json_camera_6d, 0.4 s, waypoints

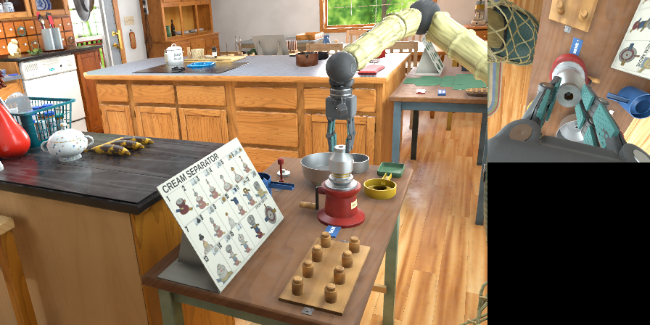R 293 -54 1349, 7 94 34, -90 -9 44, 38. Base. Camera 668, -7 -94 -34
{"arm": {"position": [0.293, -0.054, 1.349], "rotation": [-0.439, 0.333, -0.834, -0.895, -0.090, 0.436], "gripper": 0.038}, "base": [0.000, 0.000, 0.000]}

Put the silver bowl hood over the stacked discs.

{"arm": {"position": [0.294, -0.038, 1.354], "rotation": [-0.440, 0.333, -0.834, -0.896, -0.092, 0.435], "gripper": 0.028}, "base": [0.000, 0.000, 0.000]}
